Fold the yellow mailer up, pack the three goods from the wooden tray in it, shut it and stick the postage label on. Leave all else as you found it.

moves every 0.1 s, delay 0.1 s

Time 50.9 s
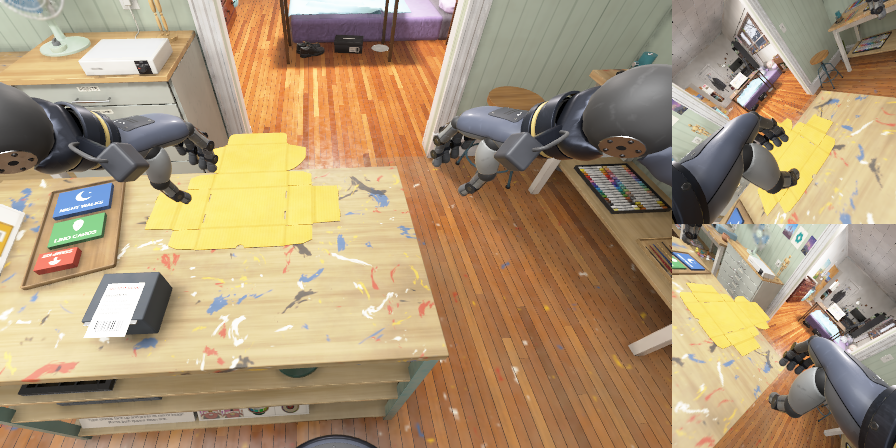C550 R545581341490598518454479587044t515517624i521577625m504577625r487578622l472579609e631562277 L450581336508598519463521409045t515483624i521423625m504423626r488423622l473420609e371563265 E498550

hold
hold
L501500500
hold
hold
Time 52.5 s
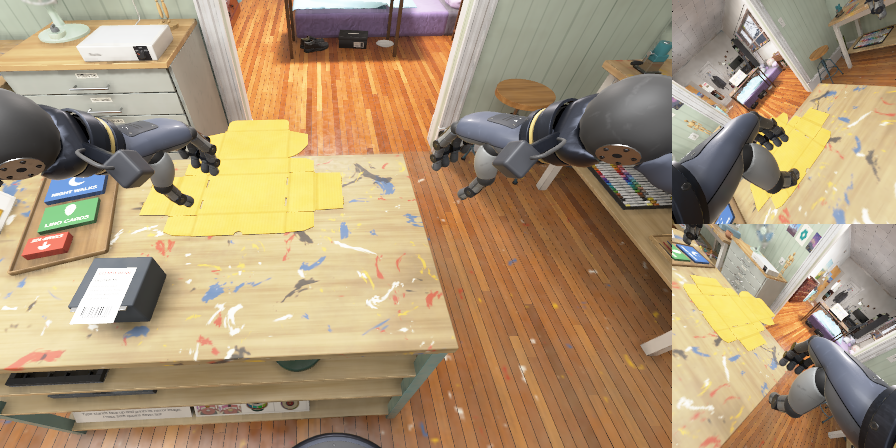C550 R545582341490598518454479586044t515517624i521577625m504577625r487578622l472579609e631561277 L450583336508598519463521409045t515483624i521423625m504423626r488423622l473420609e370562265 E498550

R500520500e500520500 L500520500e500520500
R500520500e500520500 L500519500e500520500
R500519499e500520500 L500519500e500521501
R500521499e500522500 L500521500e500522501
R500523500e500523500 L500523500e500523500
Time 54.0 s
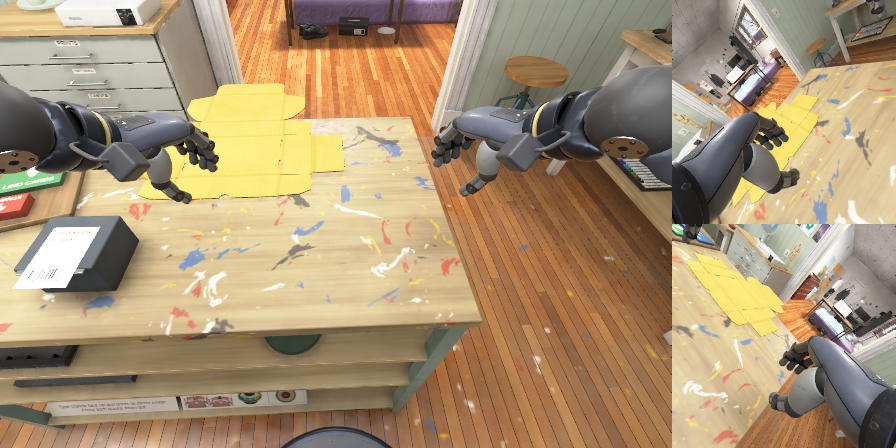C551 R545581341490598518454479587044t515517624i521577625m504577625r487578622l472579609e631561278 L450581336508598519463521409045t515483624i521423625m504423626r488423622l473420609e370562265 E498550

R500500499
hold
hold
E507496
E528485
E556471
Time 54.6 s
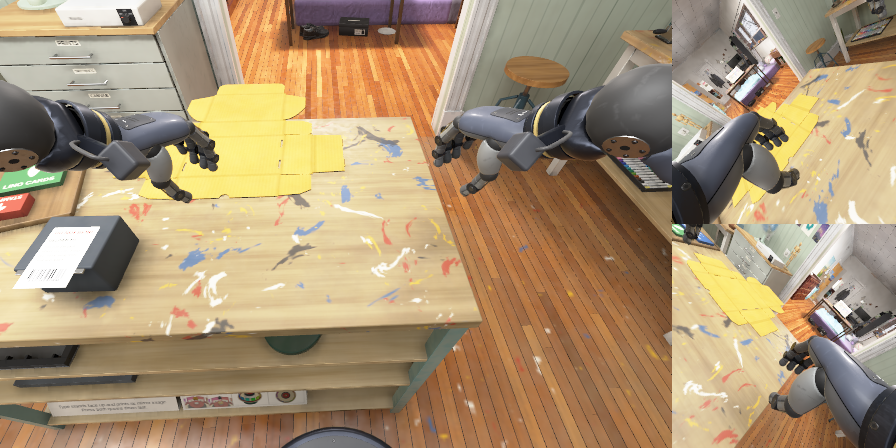C550 R545581341490598518455479587044t515517624i521577625m504577625r487578622l472579609e631562277 L450581337508598519463521410045t515483624i521423625m504423626r488423622l473420609e370563266 E498550

E577461
E578461
E557472
hold
hold
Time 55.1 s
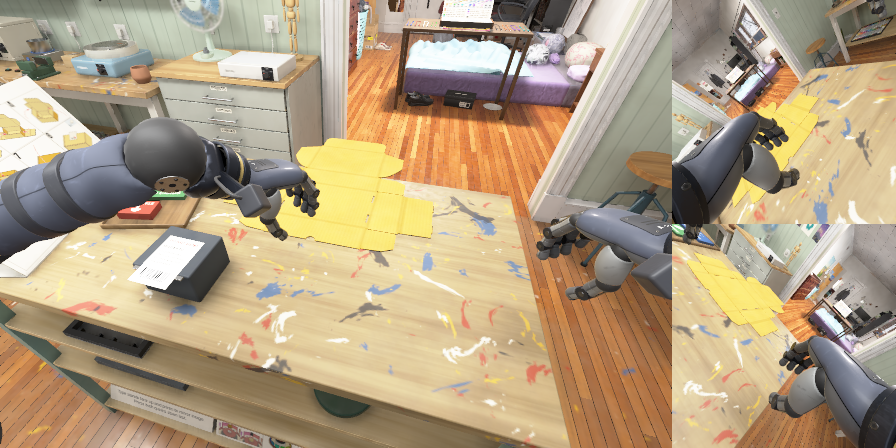C541 R579584319497598520486479597044t515517624i521577625m504577625r487578622l472579609e639565231 L488584346514598515435521427045t515483624i521423625m504423626r488423622l473420609e389566306 E517540

hold
hold
hold
hold
R488504518501501500500 L492506520501495499500
R475509535502503500500 L483512540502489499500
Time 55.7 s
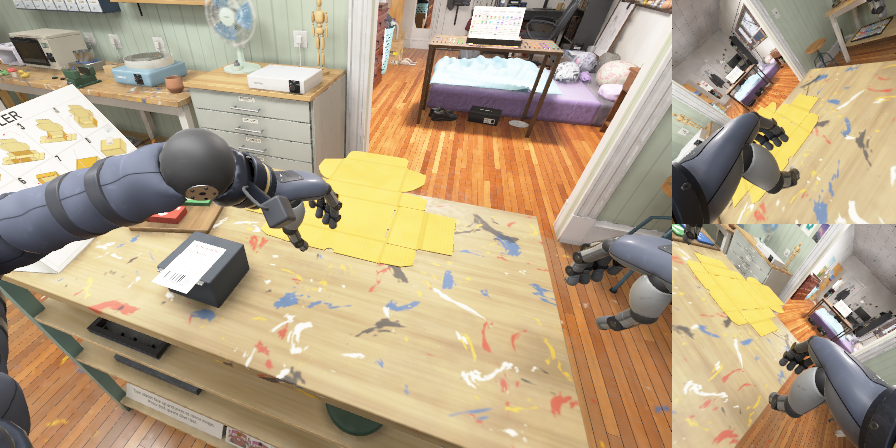C539 R583585316498598521490479597045t515517624i521577625m504577625r487578622l472579609e639566225 L493585348515598515433521429045t515483624i521423625m504423626r488423622l473420609e393566311 E520539

R469512544501504500500 L479516551502487499500
R469511545502504500500 L479516551502487499500
R469510543503504500500 L479514548502487499500
R470510541502504500500 L480513547503487499500
R470511541502504499500 L481514548503487499500
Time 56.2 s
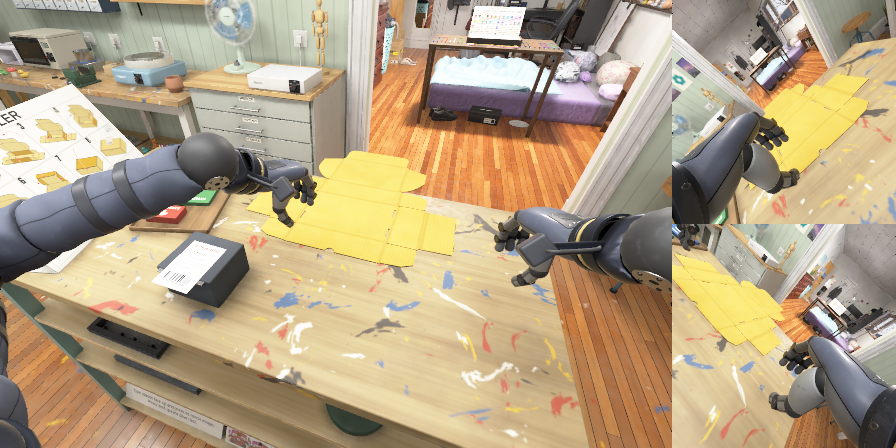C539 R566590339499597524497476597045t515517624i521577625m504577625r487578622l472579609e630573253 L481592374512597522451525416045t515483624i521423625m504423626r488423622l473420609e392569309 E520539

R470511543503504499500e470505541 L480515549503487499500
R470511543503503500500e469504537 L480515549503487499500
R471509542503503500500e467503535 L482515548503488499500
R471510541503504500500 L486521545503489499500
R470510542503504500500 L491529542502491499500
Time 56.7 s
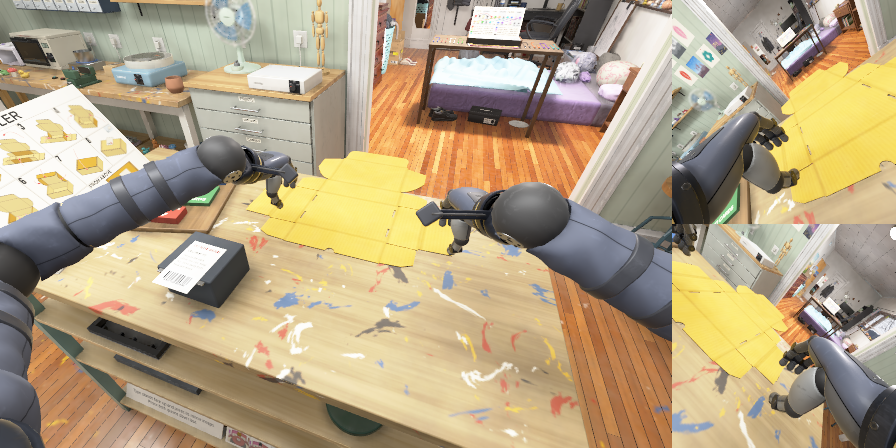C539 R550596361501596527503473596045t515517624i521577625m504577625r487578622l472579609e613576274 L471601400508596528472529409045t515483624i521423625m504423626r488423622l473420609e397574313 E520539

R470511543502504500500 L499538536
R472512543502504500500 L505541528501498500500e520514510
R478519540503503500500 L505528516
R486526537503502500500
R497535532 L502499499
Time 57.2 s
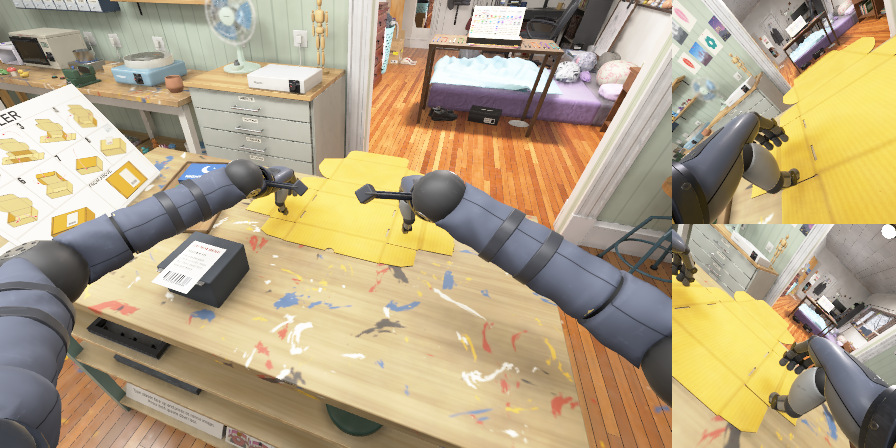C539 R536605383503595530509470595045t515517624i521577625m504577625r487578622l472579609e591578288 L470617414507595530478530407045t515483624i521423625m504423626r488423622l473420609e406580318 E520539

R504538526e481511504
R506527515e491506502
R503510506
hold
R501499499
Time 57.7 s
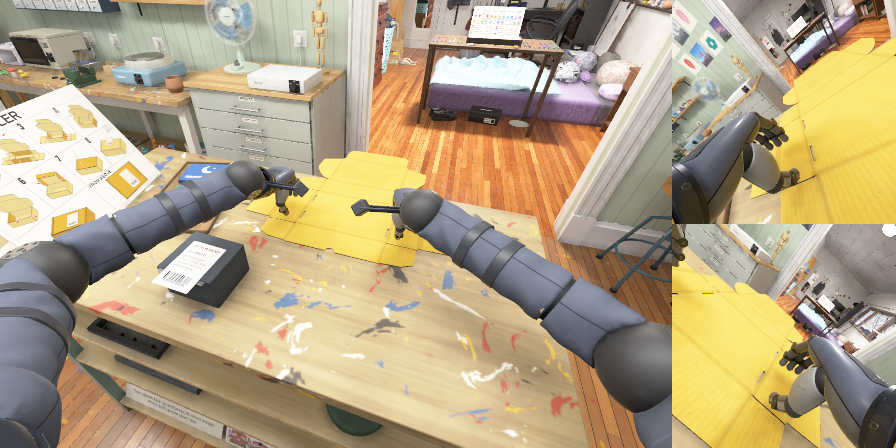C539 R536617393503595531510469595045t515517624i521577625m504577625r487578622l472579609e582582291 L470617414507595530478531407045t515483624i521423625m504423626r488423622l473420609e406581318 E520539

R501501500 L500501500
R501508502 L500508502
R500514503 L500514504
R500514502 L500514503
R500510501 L500511501
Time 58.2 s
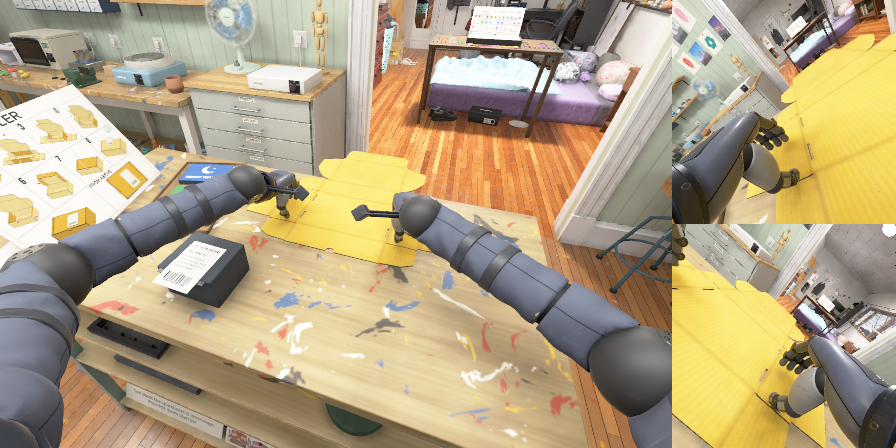C539 R536621394503595531510469595045t515517624i521577625m504577625r487578622l472579609e581583291 L470621415507595530478531407045t515483624i521423625m504423626r488423622l473420609e407582318 E520539

R500505500
L501504499
Rt500498501 Lt500502501
hold
R500503500t500497501 L500503500t500503501
R499503496 L499504496
R498504491 L498504491
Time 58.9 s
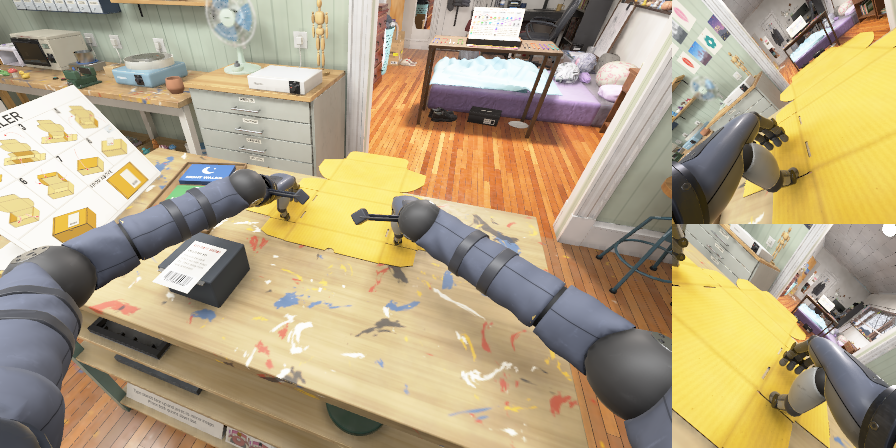C539 R536622394503595531510469595043t515519624i521577625m504577625r487578622l472579609e581585291 L470622416507595530478531407043t515481624i521423625m504423626r488423622l473420609e407583319 E520539

R501503485t501494501 L501504485t501506501
R505503481 L504503481
R506503479t500492501 L505502479t501508500
R506503479t500491500 L505503479
R505503479t499491500 L504503479t501507500
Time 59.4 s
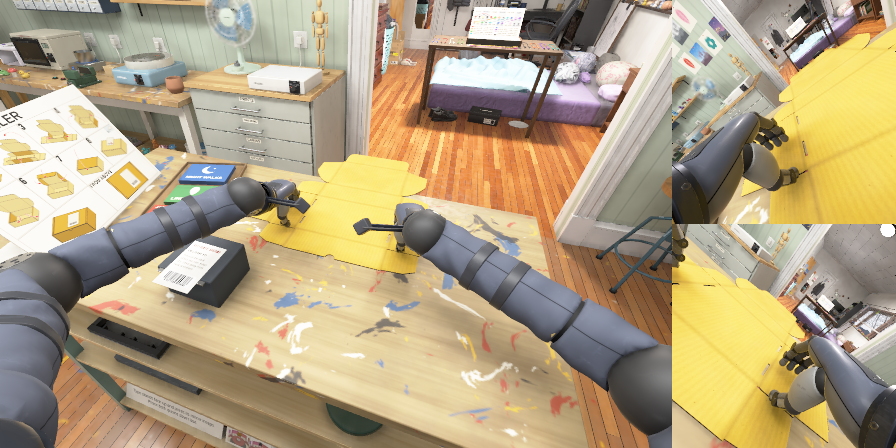C539 R537622386503595531510468594041t516521625i521577625m504577625r487578622l472579609e587587287 L471623408507595530478531407043t515481625i521423625m504423626r488423622l473420609e403584315 E520539

R504503478t499490500e516503491 L504503478
R504503478e516501491 L504503478t500507501
R504503480t499491500 L504503480
R503504487 L503503487
Lt501507500
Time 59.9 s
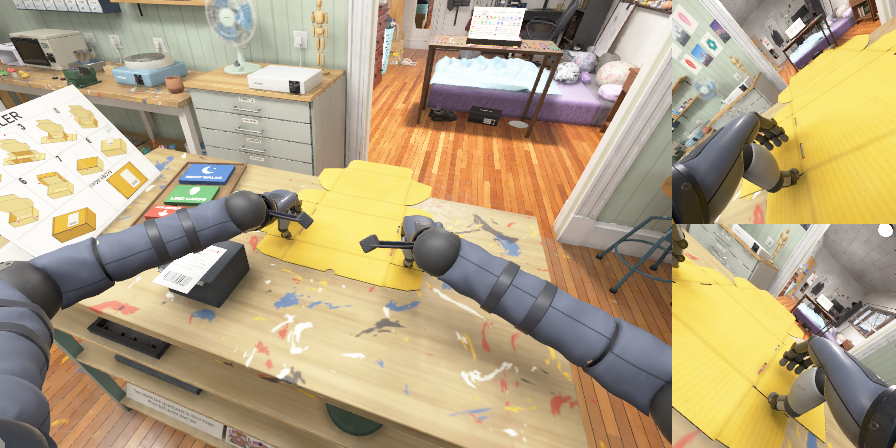C539 R539622375503595531510468594045t516517624i521577625m504577625r487578622l472579609e596589282 L474622397507595531478531407044t515483624i521423625m504423626r488423622l473420609e399584312 E520539

R501504499t499493501
Rt498493501
R501502499 L500501499
R501493499 L500491499
R503483502 L499482504
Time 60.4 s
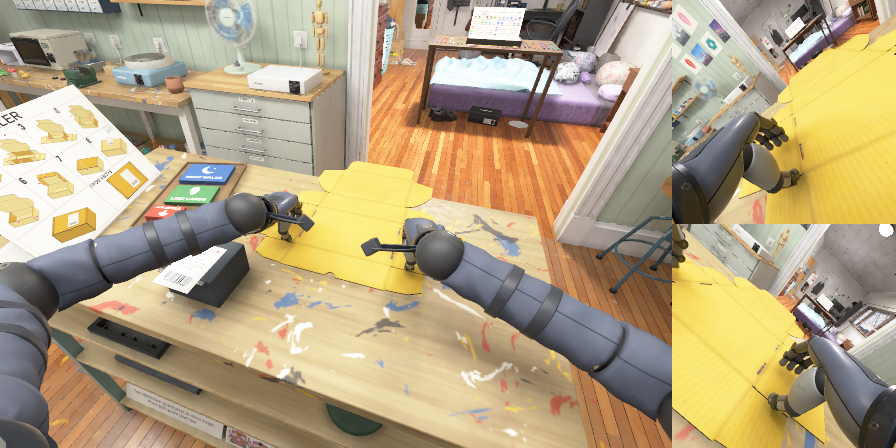C539 R539622374503595531510469595046t515516625i521577625m504577625r487578622l472579609e597589282 L474622396507595530478531407046t515484624i521423625m504423626r488423622l473420609e399584311 E520539

R514483516t500500499 L495483522t500499500
R527491530t501505499 L492492541t499496500
R533499538t501506500 L490498552t499495500e520495517
R534499539 L490499554
R533498538e491486510 L490498552t500498500
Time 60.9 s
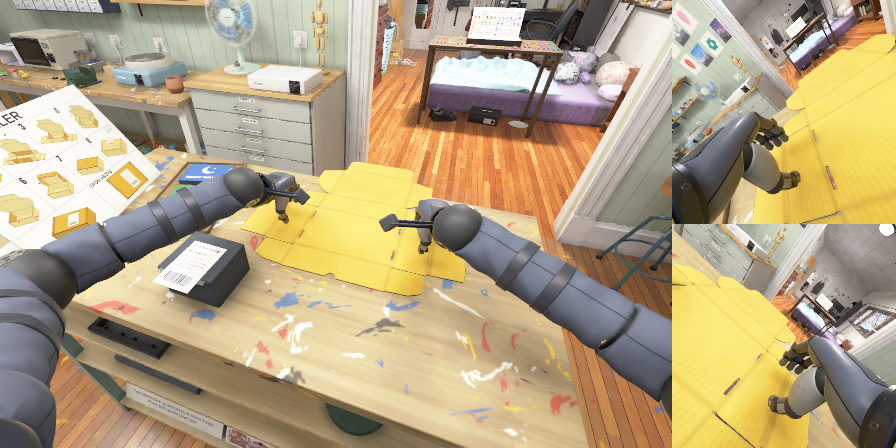C539 R549617385503595530510469595047t515514624i521577625m504577625r487578622l472579609e596584284 L471617410507595529478530407047t515485624i521423625m504423626r488423622l473420609e404581316 E520539

R531498538t500501500 L491498550
R525500538 L498500547
R519503538 L506503545
R512503529 L508503533
R506501514 L504501515
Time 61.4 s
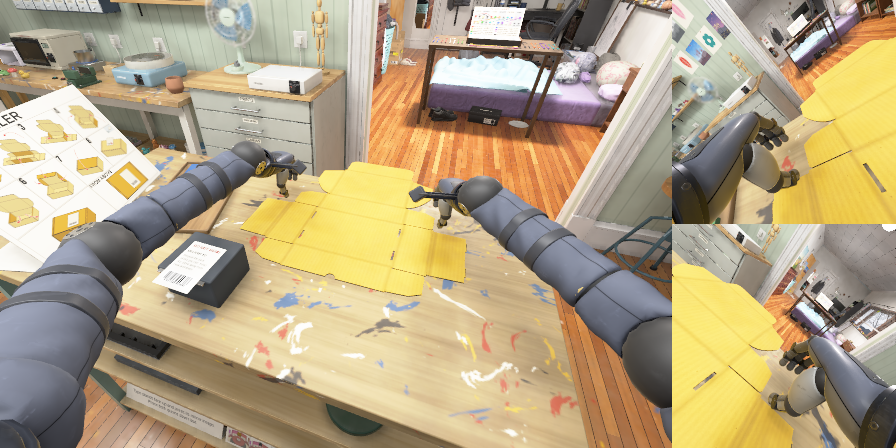C539 R563617405503595530510470595045t515517625i521577625m504577625r487578622l472579609e585578291 L468617436507595529478530407046t515484624i521423625m504423626r488423622l473420609e424579328 E520539

hold
hold
hold
hold
hold
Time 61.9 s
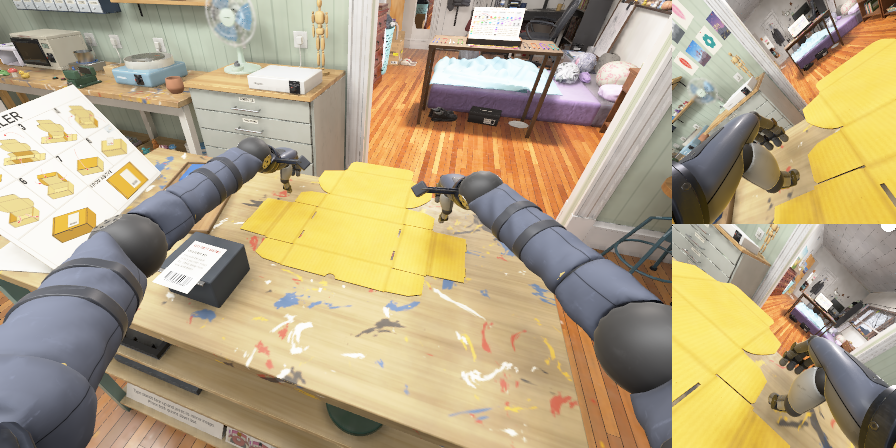C539 R565617409503595531510469595045t515517625i521577625m504577625r487578622l472579609e581576293 L469617440507595530478531407045t515484624i521423625m504423626r488423622l473420609e429578330 E520539

R500501500 L500501501
hold
hold
R500500500
hold
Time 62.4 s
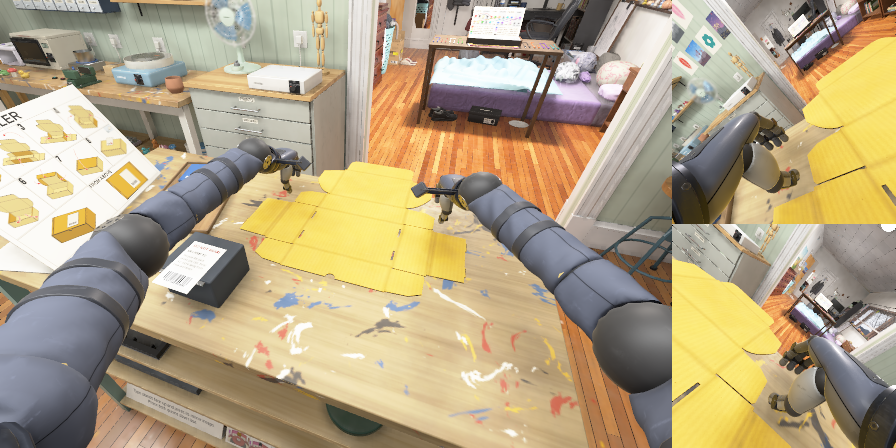C539 R565618409503595531510469595045t515517625i521577625m504577625r487578622l472579609e580576293 L469618440507595530478531407045t515484624i521423625m504423626r488423622l473420609e430578329 E520539

R499501500 L500501499
R500508499 L500508498
R500515497 L500515498
R500516498 L500516499
R500512500 L501512499
R500506500 L500507499
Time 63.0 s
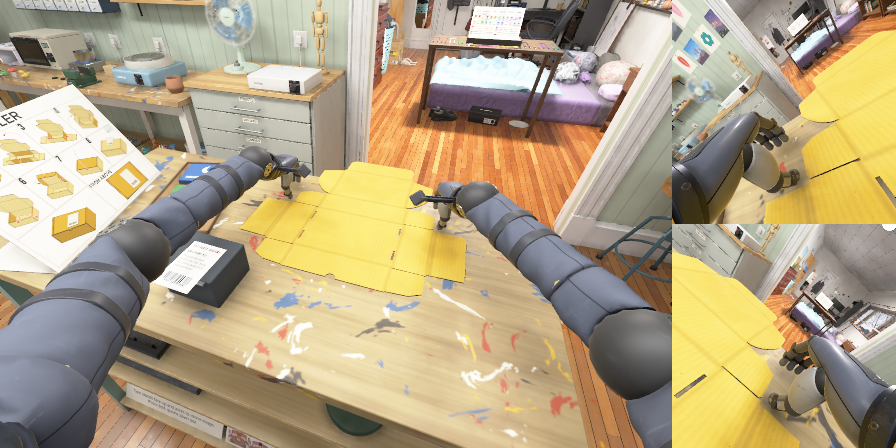C539 R564623408503595531510469595045t515517625i521577625m504577625r487578622l472579609e580579292 L469623440507595530478531407045t515483624i521423625m504423626r488423622l473420609e430580329 E520539

R500506500
hold
Rt500497500
R500506501 L501506500t501503500
R495506498t500496500 L503506495t501504501
R492506494t501496501 L506506489
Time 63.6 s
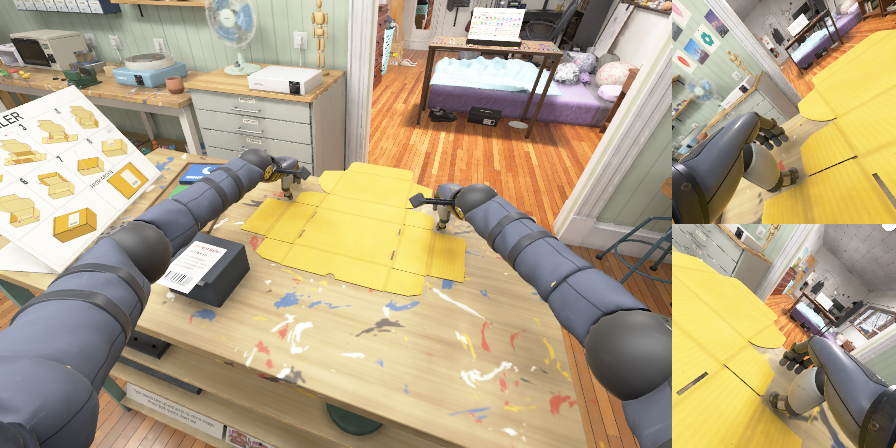C539 R564623409503595531510469595043t515519624i521577625m504577625r487578622l472579609e579579293 L469623440507595530478531407043t514481624i521423625m504423626r488423622l473420609e430581330 E520539

R500505486t502494501 L512506483t502506501
R512505479t503493501e534507485 L517506478t502509501
R520505476t502491501 L521505475t503510501
R522505476t499490501 L522505475t503511501e490505495
R521505476t498490501 L522506476t504511501e492504495
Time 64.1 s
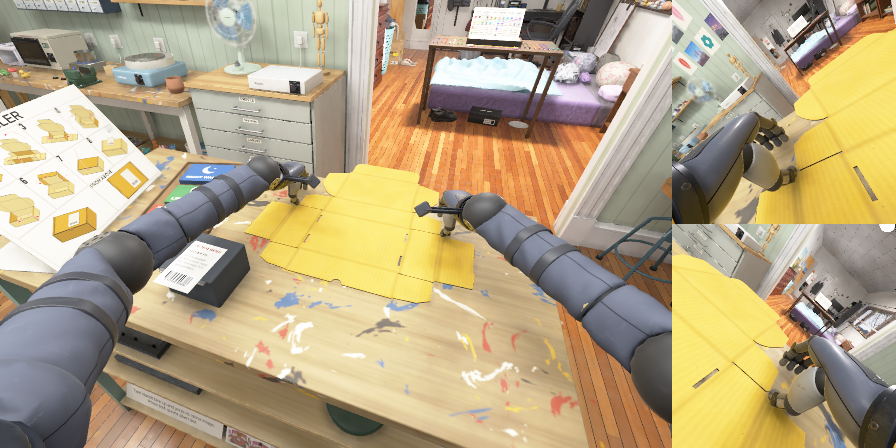C539 R567623401503595532510468594041t518521624i521577625m504577625r487578622l472579609e592582287 L476623431507595531478531408041t513479624i521423625m504423626r488423622l473420609e423584326 E520539

R521505477t497489501 L522506476t505511501
R522506477t497489501 L522507476
R522506476t497490501 L523507476t506511501
R523506476t496490500 L523507476
R523507477 L523507476
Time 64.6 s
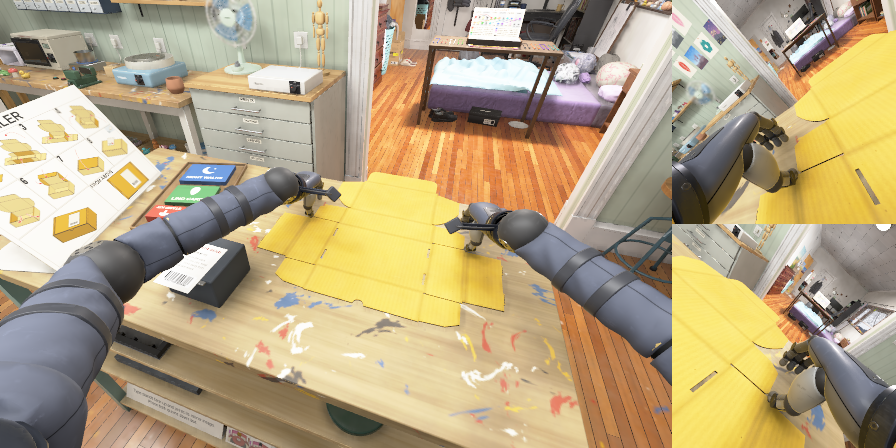C539 R578623388503595532510468594044t517518625i521577625m504577625r487578622l472579609e607585277 L487623419507595531478531408044t513482624i521423625m504423626r488423622l473420609e421586324 E520539

R522507477t496491500 L523508476t506510500
R522507476t495491500 L523508476t506510500
R523507476e521498476 L523507475
R523507476 L523507475e505505500
R523507476 L523508476t506509501
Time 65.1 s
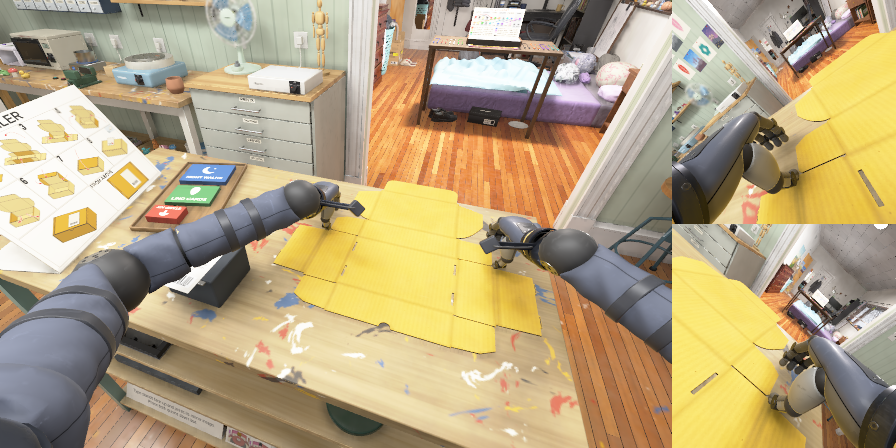C539 R589623376503595532510468594045t515517624i521577625m504577625r487578622l472579609e619585265 L498623406507595531478531408046t515484624i521423625m504423626r488423622l473420609e422589324 E520539

R523507476 L523507476
R523507476 L523508475
R521507478 L522508477
R514507486 L515508485
Lt504509501
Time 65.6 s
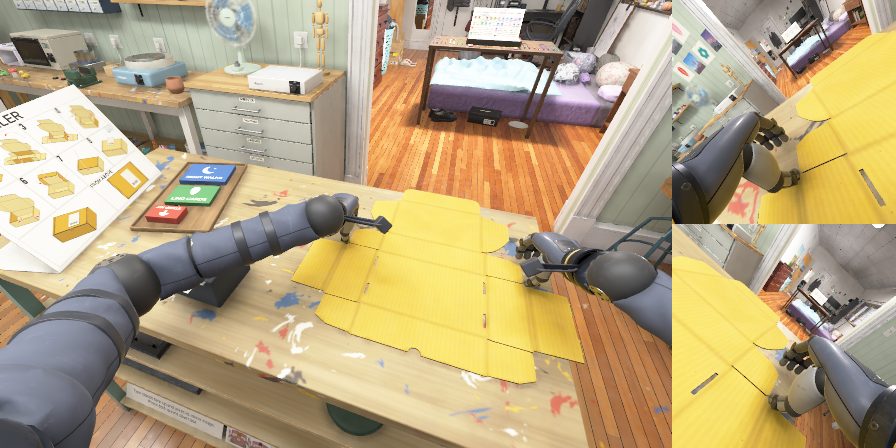C539 R600623364503595532510468594045t515517624i521577625m504577625r487578622l472579609e628583252 L509623395507595531478531408045t516483624i521423625m504423626r488423622l473420609e426592324 E520539

hold
Lt504509500
L502508499 B499500500
B492500500
R502507499 B480500500
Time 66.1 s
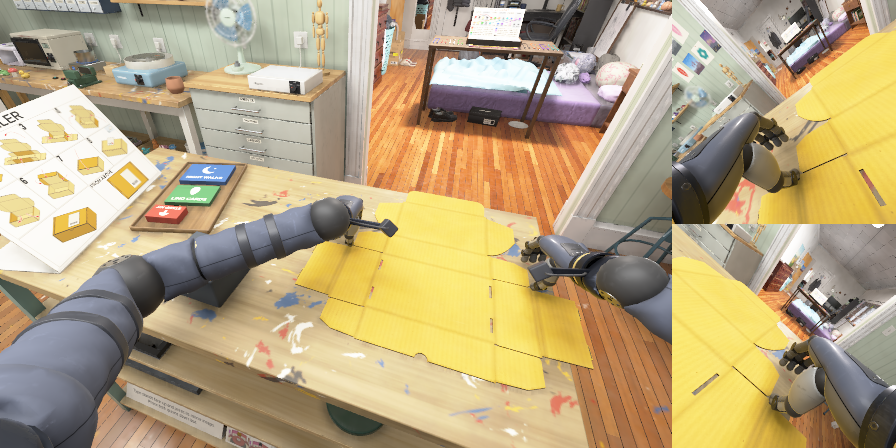C539 R601623363503595531510469594045t514517624i521577625m504577625r487578622l472579609e629583251 L510623393507595530478531407045t516483624i521423625m504423626r488423622l473420609e427592324 E520539

B466500500
Rt500488501 Lt502513501 B454500501
Rt502487501 Lt500513501 B445500501
Rt503488501 Lt498513501 B440500501
Rt504489501 Lt497512501 B439500501
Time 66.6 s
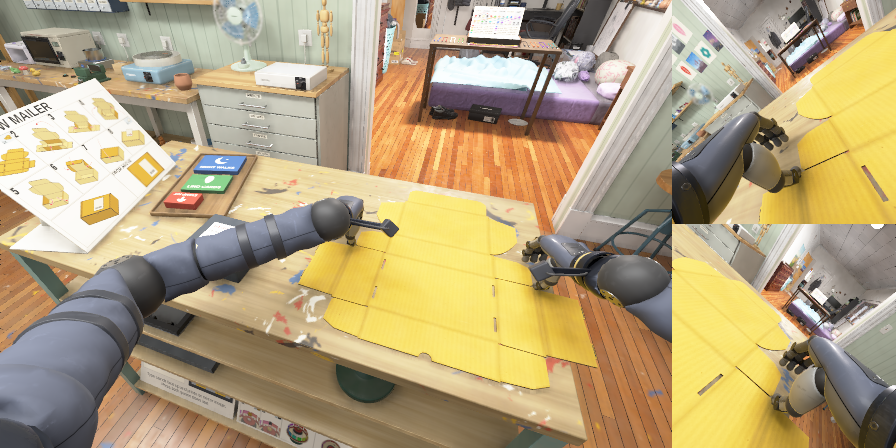C539 R601623363503595531510469594044t511517624i521577625m504577625r487578622l472579609e628583250 L510623393507595530479531407044t519482624i521423625m504423626r488423622l473420609e427592324 E520539

Rt505489501 Lt497513501 B442500501
Rt505489501 Lt496512501 B449500500
B460500500
Rt504491500 Lt497510500 B473500500
B487500500
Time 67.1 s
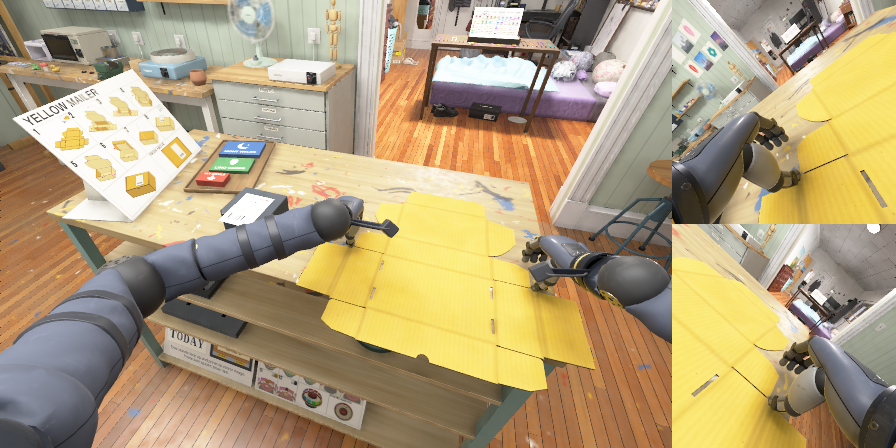C539 R601623363503595532510468594048t515514625i521577625m504577625r487578622l472579609e629583251 L511623394507595531479532408047t515485625i521423625m504423626r488423622l473420609e427593325 E520539

Rt503493500
Rt502493500 Lt499509500
hold
Rt501496500 Lt500506500
Rt501496500
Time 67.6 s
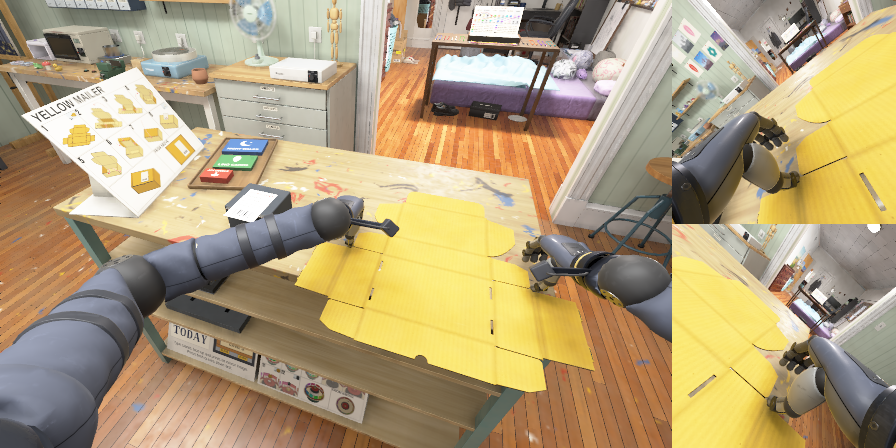C539 R601623363503595531510469595048t516514625i521577625m504577625r487578622l472579609e629583251 L511622393507595530478531407048t514486625i521423625m504423626r488423622l473420609e427592324 E520539

Rt501497500 Lt500506500
Lt501505500
Rt500498500
Lt501504500
R501502502t500499501 L501502502500500500500
Lt501503500 E486502
Rt500500501 E460506
Rt500502500 Lt502500500 E433510
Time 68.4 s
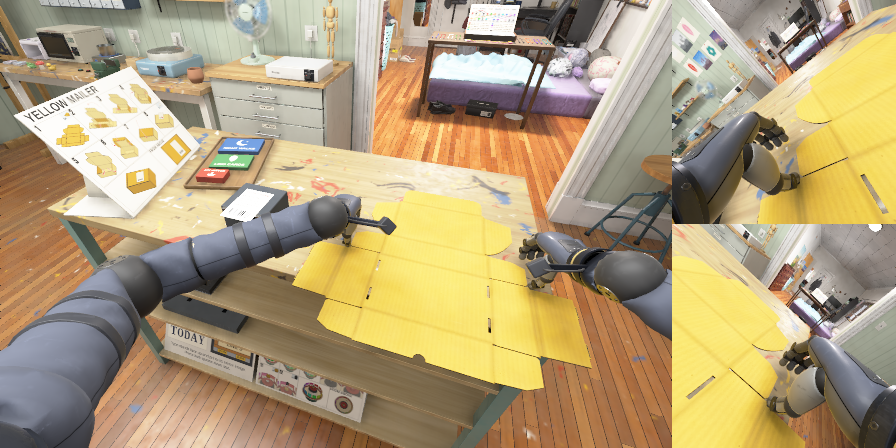C540 R598622365502595531507469595049t516513625i521577625m504577625r487578622l472579609e628582254 L506622393507595530481531407050t514488624i521423625m504423626r488423622l473420609e425592322 E518539

R500503500t500503500 L500502500t502499500 E421511
E432509
Rt499503500 Lt503498501
Lt503497501
Rt499503499
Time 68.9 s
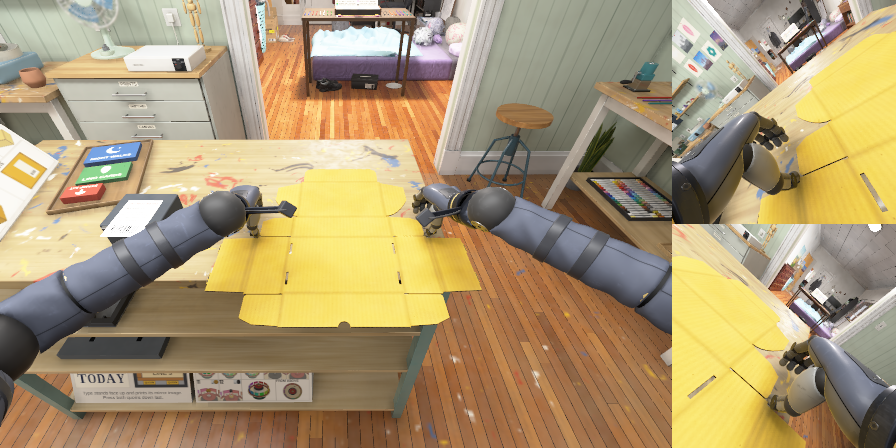C542 R549622389492595530476469592046t515515625i521577625m504577625r487578622l472579609e613581293 L453621386496595531512531406048t514486625i521423625m504423626r488423622l473420609e399591292 E500542

Lt502497500
hold
hold
hold
R499489499500499500500t500499500 L500491500t501499500
R498480498500497499500t500497500i500502500m500502500r500502500l500503500 L501481498500501500500
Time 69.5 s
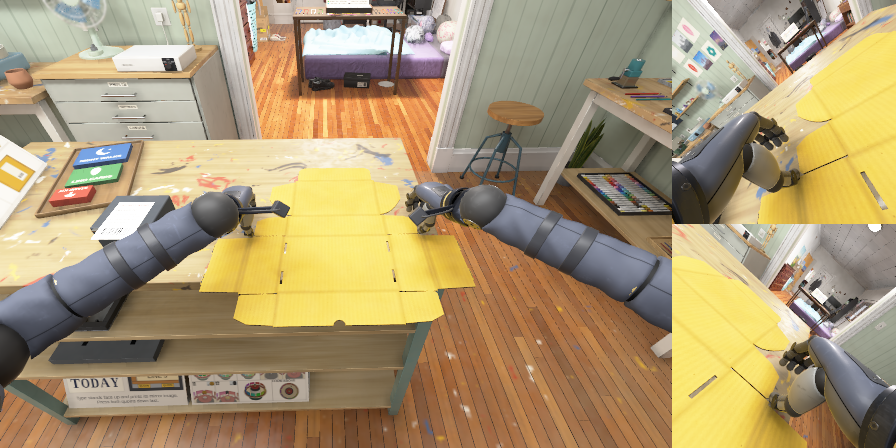C542 R547622389492595530475469592044t515518624i521577625m504577625r487578622l472579609e613582294 L451622385496595531513531406045t516483625i521423625m504423626r488423622l473420609e398591291 E499542

R496482497500494498500 L503481496
R493491494499492497500t500495500i500504500m500504500r500504500l500504500 L505489493500502500500t499503500i500497500m500497500r500497500l500498500
R490497493499490497500i500504500l500503500 L509495487500505500500
R489499492499488496500t500496500i500504500m500503500r500503500l500503500 L513498482501508500500t499504500i500497500m500497500r500497500l500497500
R488501490499486496500t500496500i500504500m500504500r500504500l500504500 L515499477501509500500t499504500i500497500m500497500r500497500l500497500
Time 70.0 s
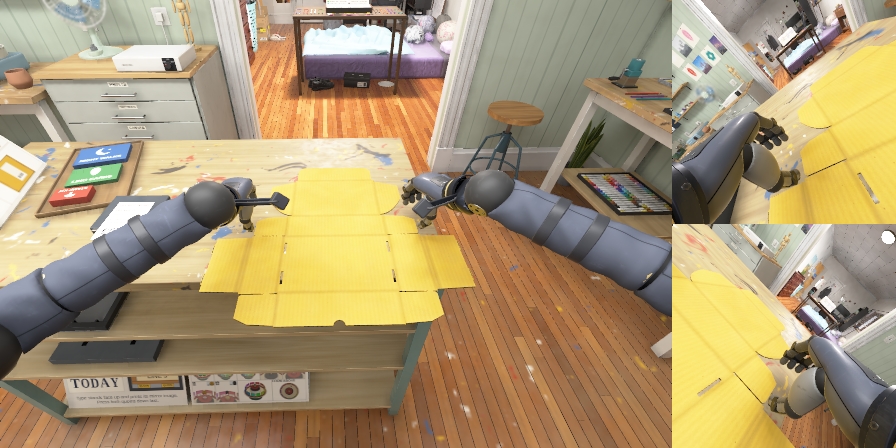C542 R544616387492596528463471588052t515513624i521580625m504581625r487581622l472583610e613577295 L454615382497595531509531405048t516485625i521421625m504421626r488421622l473419609e396589290 E499542

R488501490499486496500t500496500i500503500 L516499476501509500500i500497500m500497500r500497500l500497500
R489501490499486495500t500495500i500504500m500505500r500505500l501502500 L517499475501509499500t500504500i500496500m500496500r500496500e492499493
R489502491499486495500l501502500 L517500476500510499500l500497500
R488502491499487496500t500495500i500505500m500505500r500505500l500504499 L517499476500510500500t500504500i500496500m500496500r500496500l500496500
R488502490499487496500m500503500r500503500 L517499476500509500500t500504500i500496500r500496500l500496500
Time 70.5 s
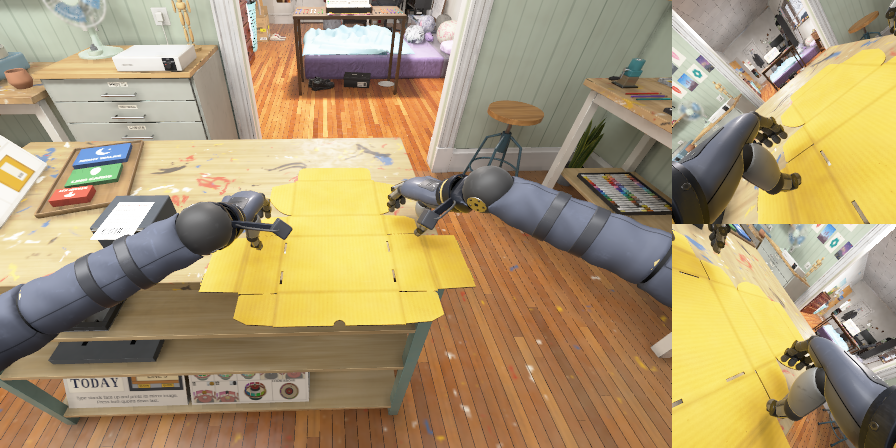C542 R538616382494597525440477576064t514507624i521586625m504587625r487587622l473588609e613574296 L463614369503594533493533406058t515490625i521416625m504416626r488416622l473414609e392590286 E499542

R489501490499486496500t501495500i500505500m500505500r500505500l500505498e498492504 L517499476501509500500t500504500i500496500m500496500r500496500l501499500
R489501490499486496500m500503500r500503500l500503499 L517500476501510499500t500504500i500496500m500496500r500496500l501499500
R489501491499487495500t500495500i500505500m500505500r500505500l500505498 L517500475500510499500t500504500i500497500m500496500r500496500l500498500
R488502491499487495500t500497500i500503500m500503500r500503500l500503499 L516500475500509500500t500505500i500496500m500496500r500496500l500496499
R488502491499486496500t500495500i500505500m500505500r500505500l500505498 L517499476501509500500m500497500r500497500l499496498
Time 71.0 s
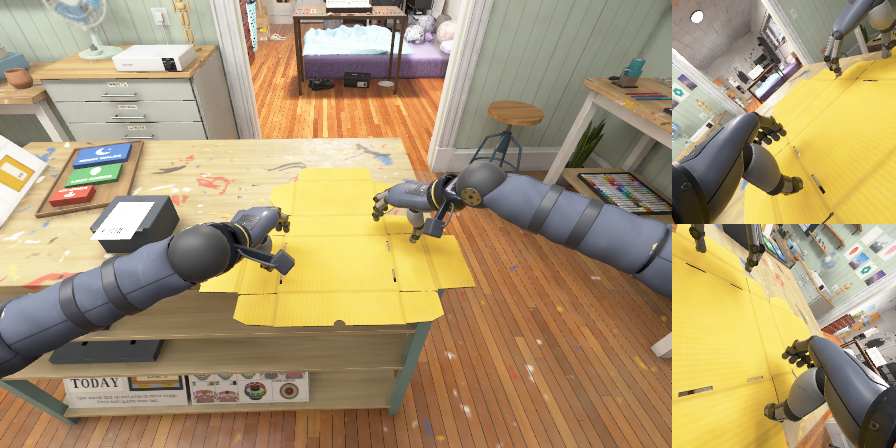C542 R532617376496597522421484559076t515501624i521592626m504593625r487593622l472594608e611572298 L472614356510594533477534409070t515495625i521410625m504410626r488410622l473410609e390591283 E499542

R488502490499486496500i500503500l500503499 L517499476501509500500t500505500i500495500m500495500r500496500l499495498
R489501490499487496500t500495500i500505500m500505500r500505499l500504498 L517499476501509500500i500497500e498498499
R489501490499487495500i500503500 L517499476500510500500t500504500i500496500m500495500r500495500l499494498
R488501491499486495500t500495500i500505500m500505500r500505500l500504498 L517499476500510499500r500497500
R488502491499486496500t500497500i500503500 L517499476501509499500t500504500i500496500m500496500r500496500l500495498
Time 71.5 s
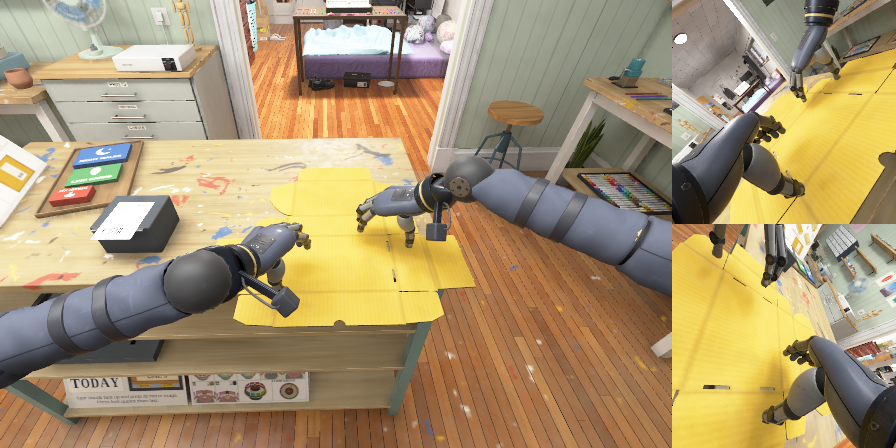C542 R526618371499598520407492537090t515494624i521600625m504599625r487600621l472599605e608571301 L482613343515594532461535415083t515502625i521405625m504404626r488404622l472405607e389591282 E499542

R488505490499487496500t500496499i500504499m500505500r500505500l500504498 L516500476501509500500
R490508491499488496500 L517500476500510500500t500504500i500496500m500496500r500496500l500497498
R492513493499491497500 L517499476500510500500
R495517496500495498500t500498499i500503499m500502500r500501500 L516499478501509499500
R498519498500497499500 L510499486
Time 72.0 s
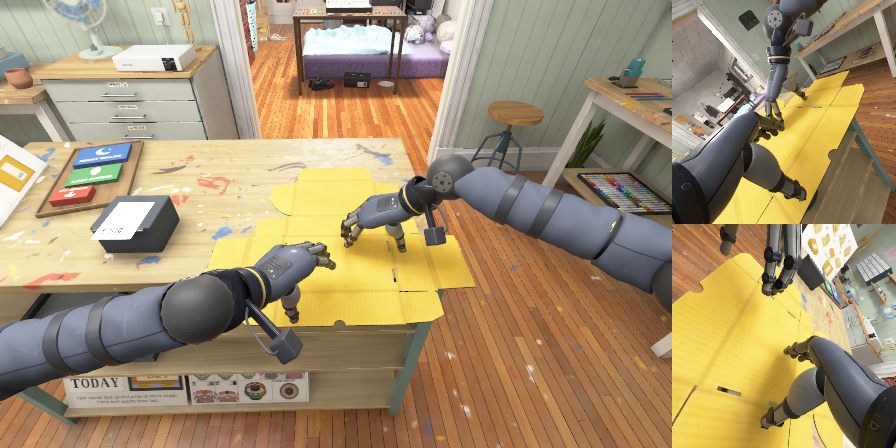C542 R520622366502598519401499515096t515489623i521603625m504605625r487606621l472604602e603573305 L492613330521593530447537423094t515507624i521398625m504399626r487399622l472402605e390593282 E499542

R500519499t500499500 L504500495500502500500
R501518499 L500501500
Ri501503499
Rt502500500m502501501
R502517501t503501500i502503499
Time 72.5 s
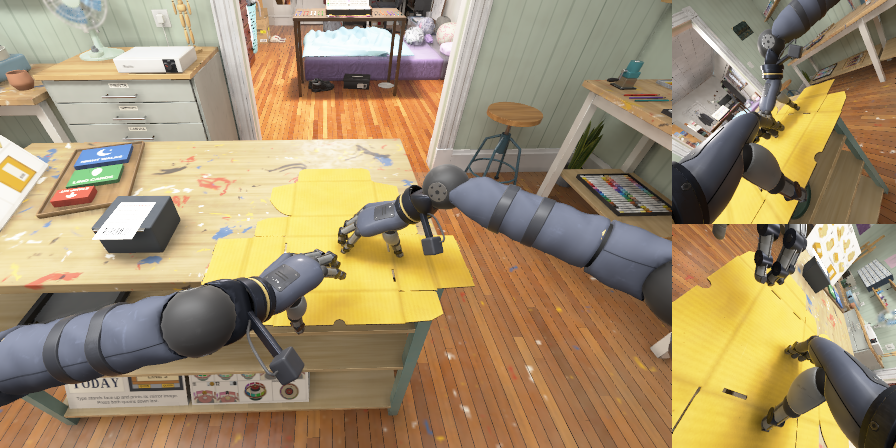C542 R519625367501598521401498513096t513487623i520604625m503605625r487606622l472604602e602575305 L494613327523593530443538427095t515508624i521398625m504398626r487398622l472402606e391594283 E499542

Rm502502501
Rm502502501
Rt503502501 L500501504
Rm502503501 L500501505
Rt503503501
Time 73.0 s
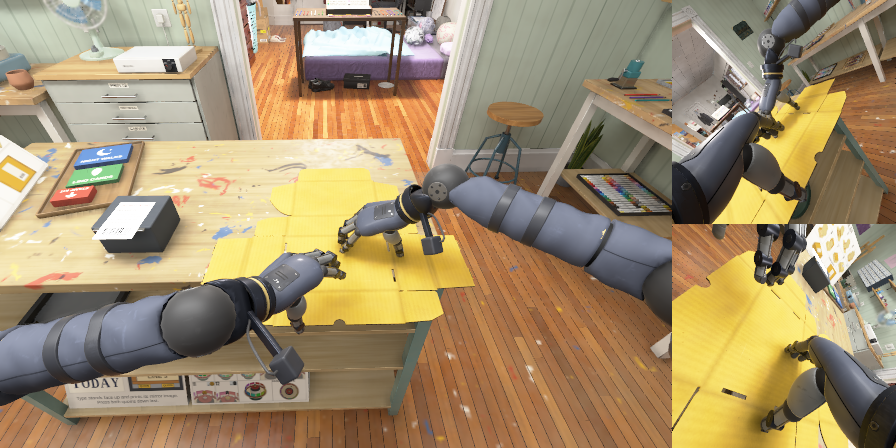C542 R519625367501598521401498513096t514486622i521606624m504605625r487606622l472604602e602575306 L494613327523593530444538426095t515508624i521398625m504398626r487398622l472402606e391594283 E499542

Rt504503501i501501500
Rt504504501m502504501
hold
Rt504505501 L500501503
Rt504505501m502504501 Lm500502500
Lt500501500i498499500m500518497r500509501l500499500
Ri500499501 Lt500503499i496497499m501546481r500533494l502520504
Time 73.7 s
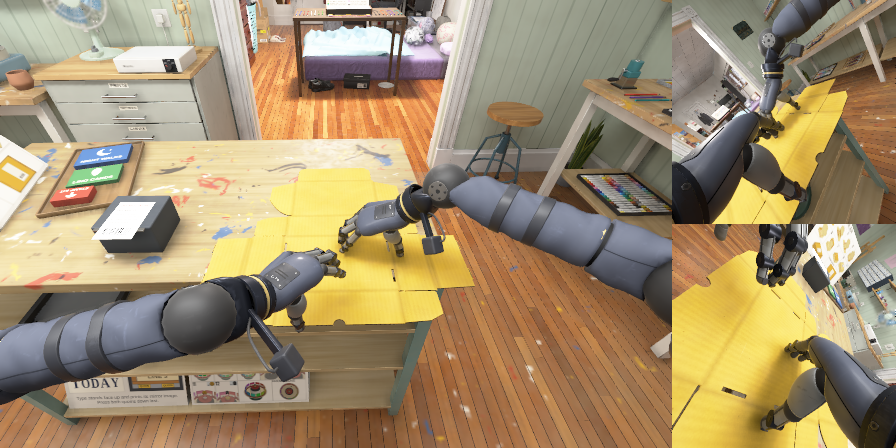C542 R519625367501598521401498513096t515488622i522607624m504606625r487606622l472604602e602575306 L494613328523593530444538427094t515508624i521398625m504398626r487398622l472402606e390594283 E499542

Lt500504499i495497498m502550462r502558468l506550492
Ri500498501 Lm502535459r503550451l507557466
Rt504504501 Lm501514472r502525454l504536454
Lr501504475l501510465
Lm500502493l500499484
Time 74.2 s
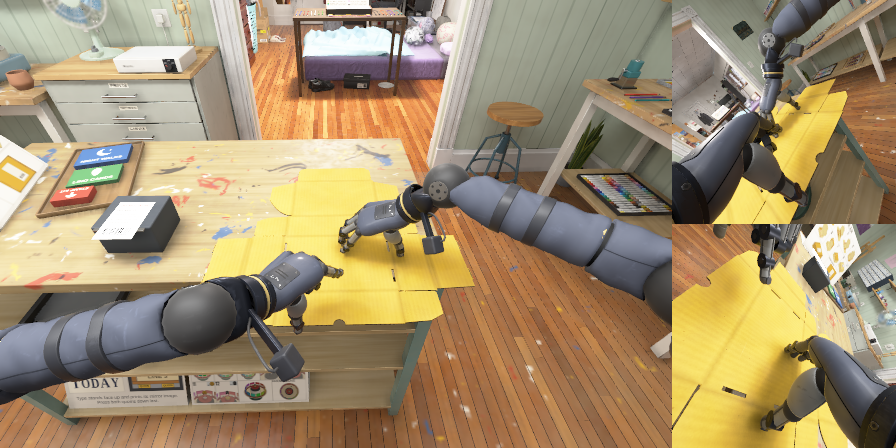C542 R519624367501598521401498513096t515488622i522606624m504606626r487606622l472604602e602575306 L494613328523593530444538427070t515512623i516399625m506455582r490460576l479463576e391594283 E499542

Lm500500495r500500497l501500496
Ri499499500 Ll501500498
Rm501503500 Lr500500499l500499499
Ri499498501 Ll500499499
Lt500498501i499497499l500499499
